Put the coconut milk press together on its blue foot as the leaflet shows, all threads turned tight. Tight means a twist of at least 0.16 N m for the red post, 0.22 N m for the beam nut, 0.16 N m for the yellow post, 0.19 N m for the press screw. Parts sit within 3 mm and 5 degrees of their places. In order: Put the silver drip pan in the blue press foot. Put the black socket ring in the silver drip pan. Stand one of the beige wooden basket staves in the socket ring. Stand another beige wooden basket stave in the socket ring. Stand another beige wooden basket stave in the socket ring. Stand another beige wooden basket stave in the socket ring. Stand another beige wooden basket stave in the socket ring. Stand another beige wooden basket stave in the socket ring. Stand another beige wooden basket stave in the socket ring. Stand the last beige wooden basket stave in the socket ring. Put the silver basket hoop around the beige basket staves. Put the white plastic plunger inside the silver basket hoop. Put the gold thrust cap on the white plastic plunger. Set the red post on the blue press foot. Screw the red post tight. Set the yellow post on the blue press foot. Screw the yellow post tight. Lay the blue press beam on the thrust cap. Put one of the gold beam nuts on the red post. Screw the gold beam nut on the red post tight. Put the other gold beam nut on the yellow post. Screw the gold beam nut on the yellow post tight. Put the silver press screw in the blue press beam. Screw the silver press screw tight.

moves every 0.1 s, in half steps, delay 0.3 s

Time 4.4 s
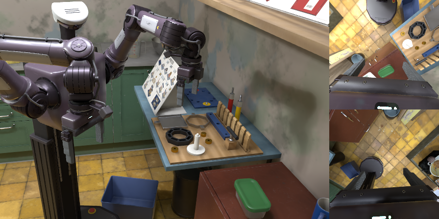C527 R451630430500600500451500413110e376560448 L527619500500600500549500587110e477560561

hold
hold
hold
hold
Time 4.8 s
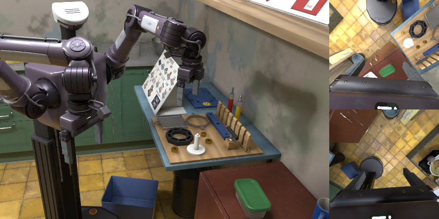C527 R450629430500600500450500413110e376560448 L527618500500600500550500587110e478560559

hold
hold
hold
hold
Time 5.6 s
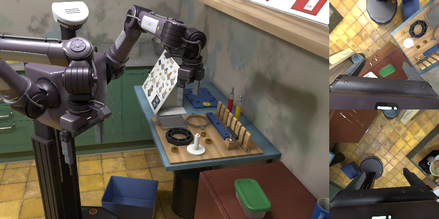C527 R450629429500600500450500413110e376560448 L527619499500600500550500587110e478560558

E617501
E638501
E651501
E656501
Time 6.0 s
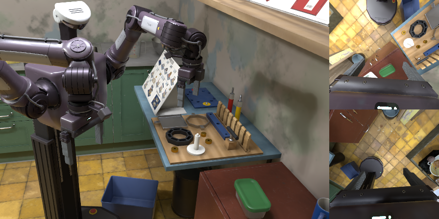C527 R450630429500600500450500413110e376560448 L527619499500600500550500587110e478561558

E652501
E638501
E617500
E589500
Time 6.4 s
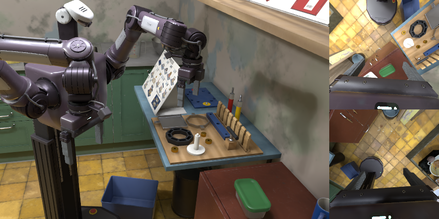C527 R450630429500600500450500413110e376560448 L527619499500600500550500587110e478561558

E556500
hold
hold
hold
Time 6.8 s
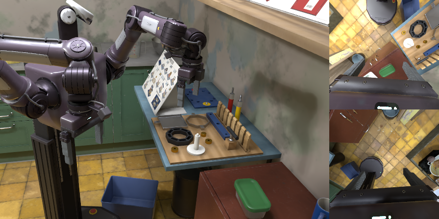C527 R450630429500600500450500413110e376560448 L527619499500600500550500587110e478561558

hold
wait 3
L498502503
L501506498500504500500
L504516493498510499500
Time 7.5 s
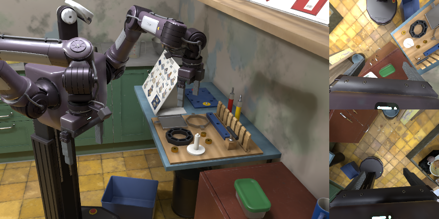C527 R450630429500600500450500413110e376560448 L527619499500600500550500587110e478561558

L505526484498516499500
L508534477497520498500e530524490
L510540469496524495500e539530491
L512544463492526495500e544534495
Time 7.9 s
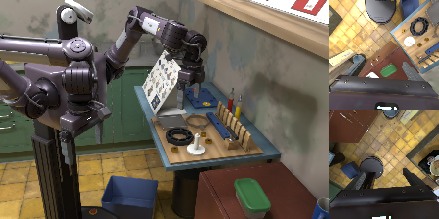C527 R450630429500600500450500413110e376560448 L528621497500600500554500584110e480561558

L515546455487530494500e547540497
L517548447484530492500e552548497
L520546442480528490500e554554497
L527540439476524489500e556560502
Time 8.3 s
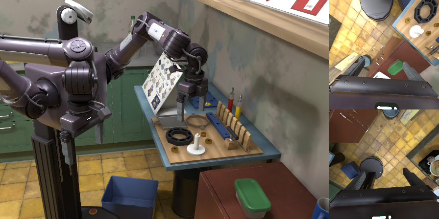C527 R450630429500600500450500413110e376560448 L531631489503600495570501572110e487567558

L533534438473520487500e554566504
L541528443471514486500e552572507
L554522452469506485500e549576512
L569518463469498485500e544578516
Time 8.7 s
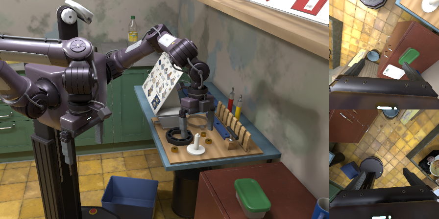C527 R450630429500600500450500413110e376561448 L536641475508597478583506555110e499578558

L581516481470490483500e542582520
L594516501475482484500e535584527
L604518523479474484500e529580525
L610522544484470485500e523580527
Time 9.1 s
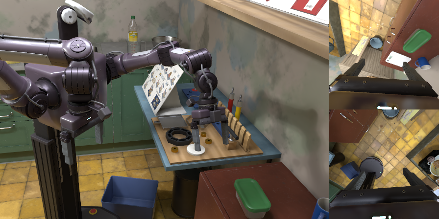C527 R450630429500600500450500413110e376561448 L550646464518589457585508552110e510594561

L610530565489466488500e518574531
L607538582494464491500e513566532
L596540592500464493500e509560527
L583544598503466495500e503556525
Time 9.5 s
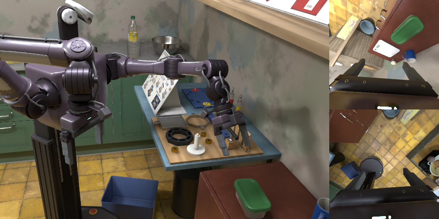C527 R450630429500600500450500413110e376561448 L574651470536579451574507567110e517612568

L571542597505468496500e501548524
L556540590507472497500e498540518
L541534581508476498500e499528516
L527526565507482500500e498520511
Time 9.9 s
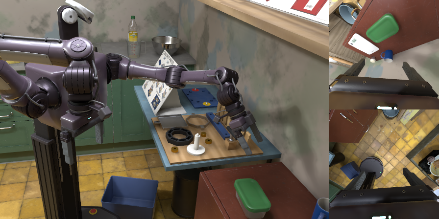C527 R451629429500600500450500413110e376560447 L595661491551577463554504584110e519626576

L518518547504488500500e498514506
L508510524503492499500e498508499
hold
L497498501500500500500
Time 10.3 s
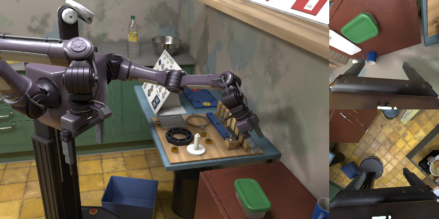C527 R451629429500600500450500413110e376561448 L604668507557579476539500592110e519633581

hold
hold
hold
hold
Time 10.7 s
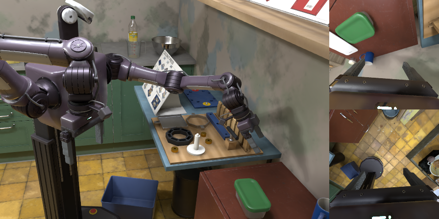C527 R451630429500600500450500413110e376560447 L605669509557579478537499593110e519635581

L494496501
L493496503
hold
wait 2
L499496502498500499500
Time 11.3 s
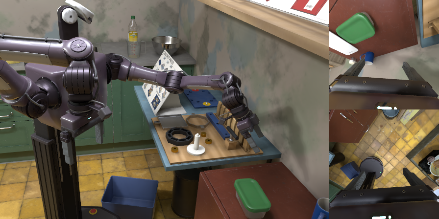C527 R451630429500600500450500413110e376560447 L604669509557579478537499593110e519635582

L506486499498500496500
L518472495495498492500e500496488
L529456492493496488500e497504482
L539442494491494485500e497502482
L548430500487490483500e497498482
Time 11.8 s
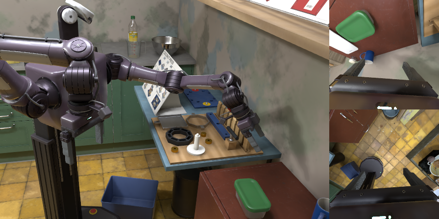C527 R451630429500600500450500413110e376560447 L606667509559577477537499593110e519635582

L555422511487486483500e497502479
L555422525489480484500e496502476
L553432543490476489500e496502476
L548446559490474496500e496502476
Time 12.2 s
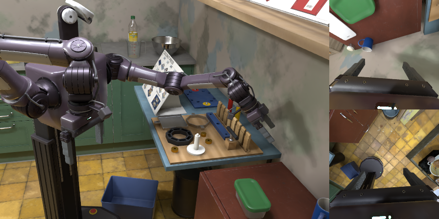C527 R451629429500600500450500413110e376560447 L616653508569568475531503595110e518635579

L539470572492472505500e496502473
L524494577492472516500e493502474
L507512564485474524500e493500470
L493516526472478525500e491496461
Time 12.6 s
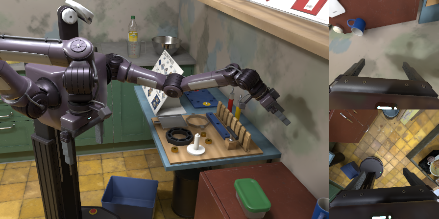C527 R451630429500600500450500413110e376561447 L628640518576563484513509599110e517636574

L482514484463482524500e489488450
L473516457458484525500e485482445
L463526446460486526500e485482445
L457534444466490528500e484484454
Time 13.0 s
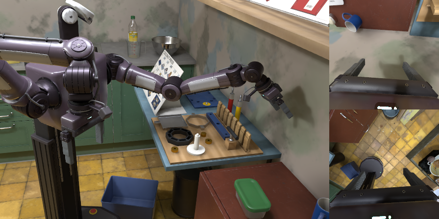C527 R451629429500600500450500413110e376561448 L630642527565574485493526596110e516637568

L454536445470492528500e486482463
L452536448476494527500e487484468
L455532455481498523500e490482475
L460524465484500518500e491484477
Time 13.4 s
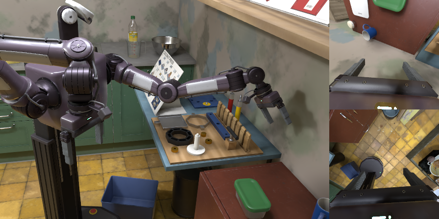C527 R451630429500600500450500413110e376561447 L622649515551580468477549584110e512635557

L470514476490500512500
L483508489496500507500
hold
hold
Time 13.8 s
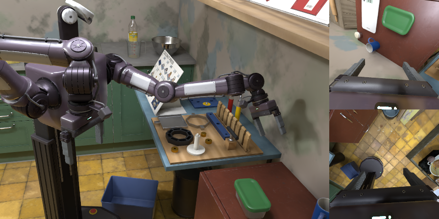C527 R451630429500600500450500413110e376560448 L613656505538582456467556576110e509633550

hold
hold
L496498502
L495498504
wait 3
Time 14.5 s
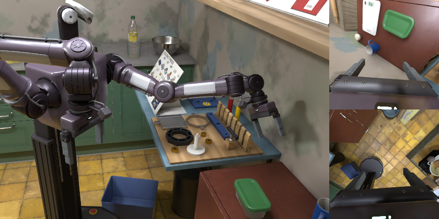C527 R451630429500600500450500413110e376560447 L612656504536582456466556575110e509633549

L498498503
L504490505498498496500
L513476509496496488500
L526460514494496480500e500484493
L540444526493492474500e502474497
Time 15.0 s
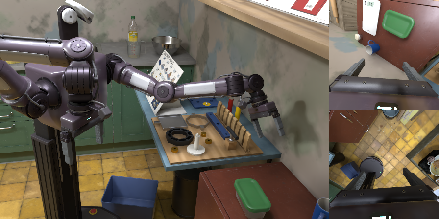C527 R451630429500600500450500413110e376560447 L613656504537582456466556575110e508633549

L548432540494486468500e499476490
L550430563498480463500e494478487
L548436585501474465500e494478487
L539450606508468472500e496474488
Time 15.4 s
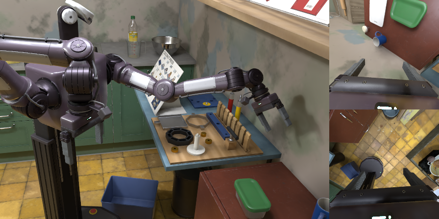C527 R451629429500600500450500413110e376561448 L620646508552572454472565571110e508631548

L523474624517464480500e492474486
L502504634523462491500e487476483
L477538637527464506500e488476481
L452564628532470520500e490478486
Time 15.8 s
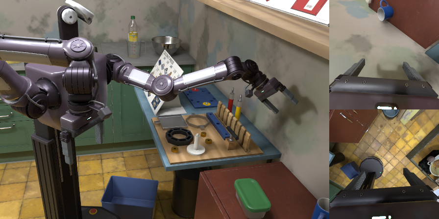C527 R451629429500600500450500413110e376561448 L631634528576558471474569568110e507626545

L429582609533476533500e491480487
L411592588533484542500e493478488
L398592568529492547500e490480489
L395584549525498549500e491480492
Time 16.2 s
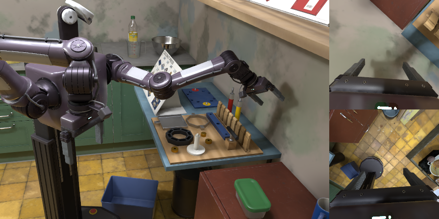C527 R451629429500600500450500413110e376561448 L624645557575567503452550572110e503622540

L402572535520502546500e497482498
L416554520513506539500e498490499
L438536512510506530500e500494500
L461520509505504518500e500496500
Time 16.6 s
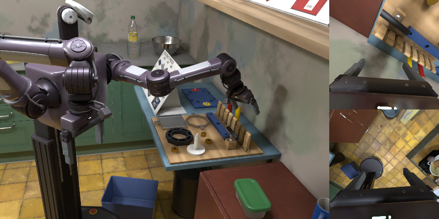C527 R451630429500600500450500413110e376561447 L602664570547586522438515577110e500618537

L482510503e504496505
hold
hold
L498498503
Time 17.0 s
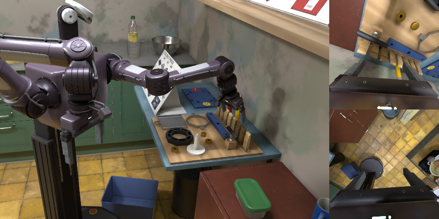C527 R451630429500600500450500413110e376560447 L591672572531591526440498580110e499616535

L498498503500498500460
L495492504499484502460e512478515
L492484505498466503460e517454525
L488492507494446506500e524440541
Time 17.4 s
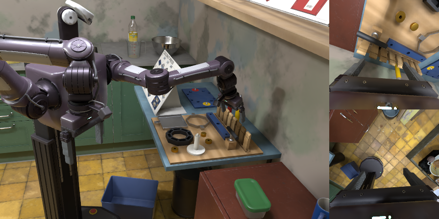C527 R451629429500600500450500413110e376561448 L591672572531592526439498580110e499616535

L484510511490428505460e533438559
L474516512488418504460e529440563
L460518515489416502460e522454554
L439518521487418501465e507464533
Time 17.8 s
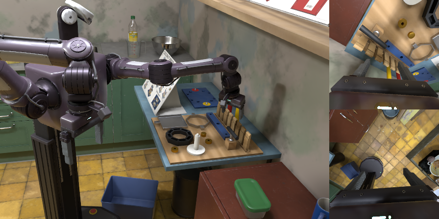C527 R450630429500600500450500413110e376561448 L589671573518593531417498556073e501607540

L423518527487418499500e496468514
L409516532488418497500
L398516537489418495500
L393518541489416495500
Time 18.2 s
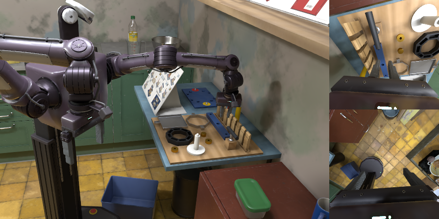C527 R451630429500600500450500413110e376560447 L579675577498596527400499495017e505596550

L396522541490416494500
L400526538492418490500
L405528534493418488500
L412534530495416490500e482478498
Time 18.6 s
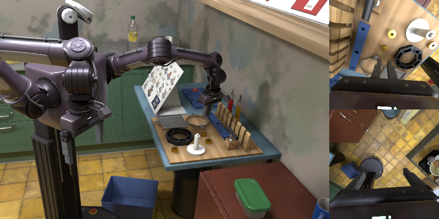C527 R450630429500600500450500413110e376561447 L557679585489599513424500436016e499588547

L419538527498418489500
L430540524499426490500
L440540519501436491500
L458538514502454494500
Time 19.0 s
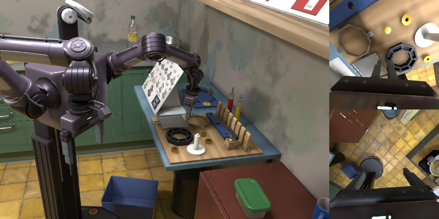C527 R450630429500600500450500413110e376561447 L537686592493600501478500402016e493583545

L476532508500474496500
L488522504501488498500
L495512504501494498500
L496504502
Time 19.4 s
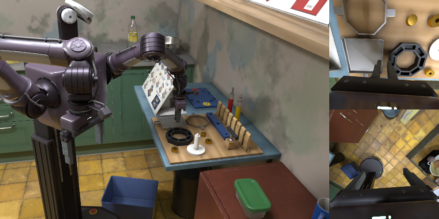C527 R450630429500600500450500413110e376560447 L525695596499600500521500402016e493583544

hold
hold
hold
hold
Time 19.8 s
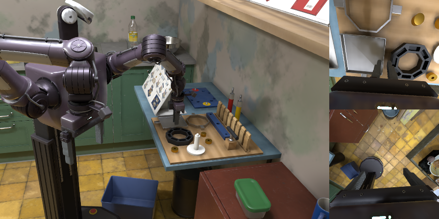C527 R451630429500600500450500413110e376561447 L524698596500600500525500403016e494584544

hold
hold
L500500500
L503500499
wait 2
L500518504
L501536506499502502500
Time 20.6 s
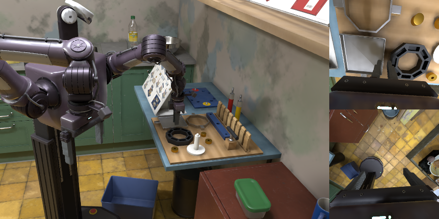C527 R451630429500600500450500413110e376561447 L525698596500600500525500403016e494585544

L501542506
L500536504e520518510
L499520502
hold
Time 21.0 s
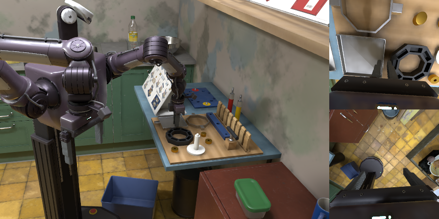C527 R450630429500600500450500413110e376561447 L525702596500600500524500403016e496587545

L497502501
hold
L497502501500500500484
hold
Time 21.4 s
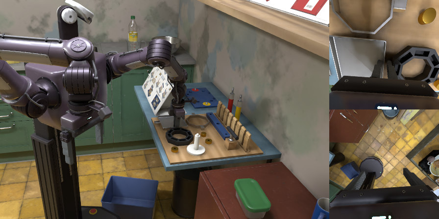C527 R451630429500600500450500413110e376560447 L525707596499600500524500403016e499589546

hold
hold
hold
hold
L499496502
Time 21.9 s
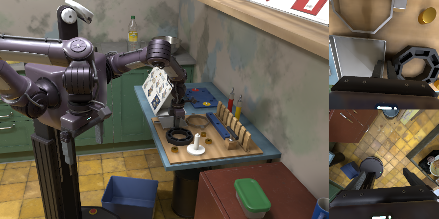C527 R451630429500600500450500413110e376560447 L525707597500600501524501403008e499590546

L499474502
L499448502
L499440502
L496446502
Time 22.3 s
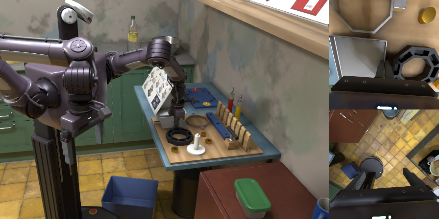C527 R451630429500600500450500413110e376560447 L525706596499600500524500403003e499589546

L496468502
hold
hold
hold
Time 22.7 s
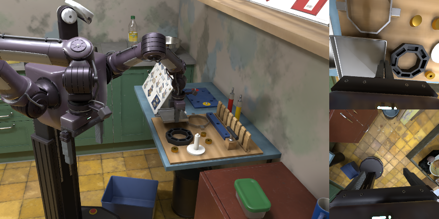C527 R450629429500600500450500413110e376560447 L525695596500600500524500403003e493583545

L499498502
B503502499
B511506495
B522512489
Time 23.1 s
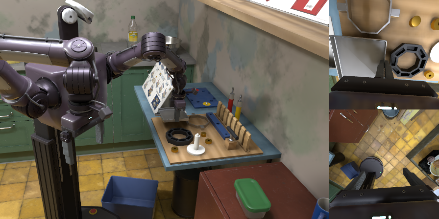C527 R451630429500600500450500413110e376560447 L525695596500600500524500403002e493582544

L506502501502500501500 B533518484
B540522481
L506502501 B543524480
B542524480
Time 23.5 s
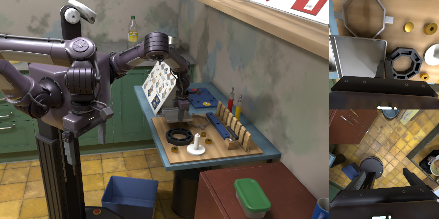C527 R454629428501600500448500414110e380560448 L533694593500600500522500402002e498583543

B538521481
B531516485
B520511490
B509505495
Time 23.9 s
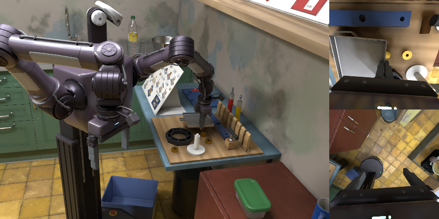C527 R471630424499600500443500418110e396560449 L559695584499600500516500401003e519583536

hold
hold
hold
hold
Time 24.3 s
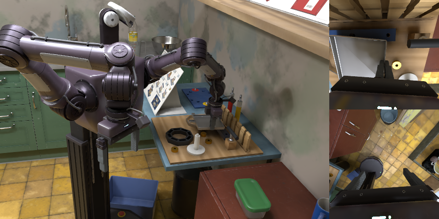C527 R476630422500600500441500419110e402561449 L568695580499600500513500401003e530582532

hold
hold
hold
hold
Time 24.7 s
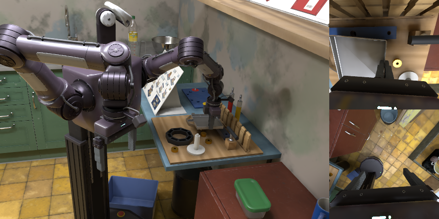C527 R474629422500600500441500419110e403560449 L567694580500600500513500401003e529582532

hold
L498478517
L501460538502498501500
L502456570500496500500
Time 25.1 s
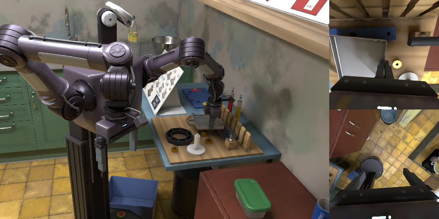C527 R475629422500600500441500419110e403560449 L567694580500600500513500401003e529582532

L502458597500496500500
L505464612500496500500
L508468615502496501500
L512474617502494501500e544494584
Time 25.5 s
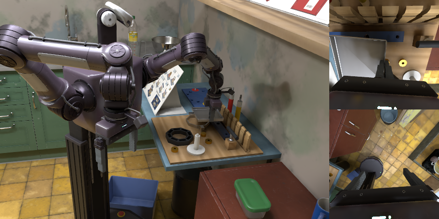C527 R475630422500600500441500419110e403560449 L568687591500600500515500401003e531579536

L514478618e540496591
L511488619503496499500
L509496618503496499500
L505506616503496499500
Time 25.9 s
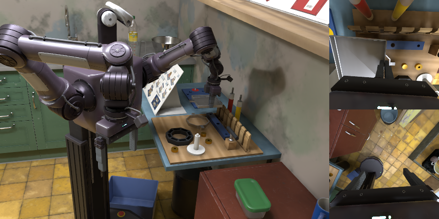C527 R475629422500600500441500419110e403561449 L571681617499600499518500402003e542577554

L504514615
L499522615503496499500
L497528615
L497534612501498498500
